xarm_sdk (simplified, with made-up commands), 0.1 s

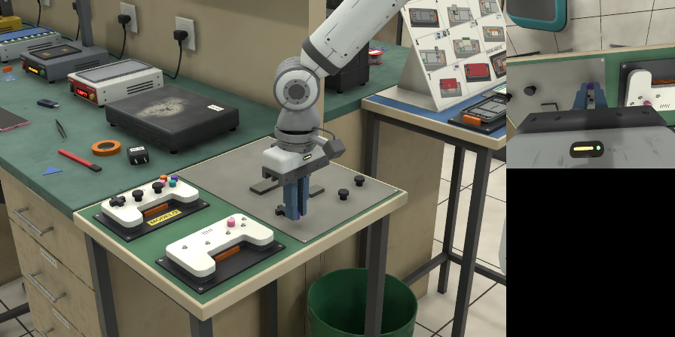R 378 444 29, 0 0 -100, -20 98 0, 12. Camera -395 972 569, 78 -45 -44, -51 -86 -3
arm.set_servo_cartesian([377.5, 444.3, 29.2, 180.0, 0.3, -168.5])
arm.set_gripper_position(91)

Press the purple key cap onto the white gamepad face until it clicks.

arm.set_servo_cartesian([384.3, 467.2, 57.9, 180.1, 0.2, -168.5])
arm.set_gripper_position(53)
